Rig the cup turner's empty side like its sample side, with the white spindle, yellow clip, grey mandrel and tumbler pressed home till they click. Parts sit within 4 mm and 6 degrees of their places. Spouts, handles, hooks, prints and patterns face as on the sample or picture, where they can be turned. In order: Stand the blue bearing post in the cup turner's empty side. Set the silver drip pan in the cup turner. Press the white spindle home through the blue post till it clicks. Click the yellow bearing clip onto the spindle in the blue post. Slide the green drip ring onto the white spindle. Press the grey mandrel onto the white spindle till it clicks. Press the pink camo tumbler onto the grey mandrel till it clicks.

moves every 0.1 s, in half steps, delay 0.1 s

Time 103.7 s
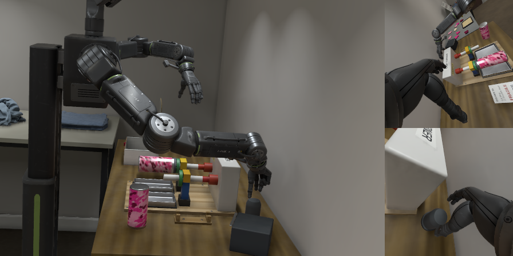C512 R564630618500600500546500589070t512498605i520581606m505580605r492534555l482533550e484577578 L502572712497600499451499587080t512521598i518401598m503400600r489400596l477404580e441529786

hold
Rt500498500i499503500m500502500r500500502
Rt500495499i498505499m499505500r499502522l501498511
Rt500493499i498506499m499507500r498524543l499508531
Rt500493499i499505499m498507500r498546542l495535539
Rr499552522l493552523
Rr500528505
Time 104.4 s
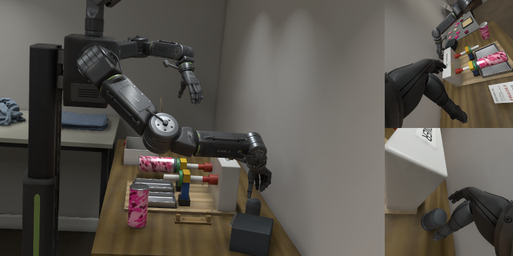C512 R564630618500600500546500589081t512491604i518588605m504587605r490555599l481542584e484577578 L502572712497600499451499587080t512521598i518401598m503400600r489400596l477404580e441529786

Rm500501500r500514498l499520495
Rr500507498l501508496
Rl500505497
Rl500504498
hold
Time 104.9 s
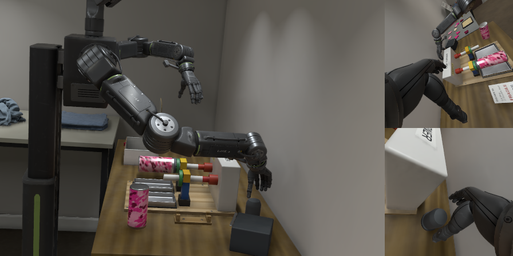C512 R564630618500600500546500589081t512489603i518589604m503590605r490589602l477586587e484577578 L502572712497600499451499587080t512521598i518401598m503400600r489400596l477404580e441529786

hold
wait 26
R498504500t500510502i499494501m500496500r500495500l500497502
R498512500t500511502i499488501m500491500r500490500l500493504
R496524500502500500500i500488500m500488500r500488500l500491504
R496534502t500505500i500496500m500490500r500495500l500495502
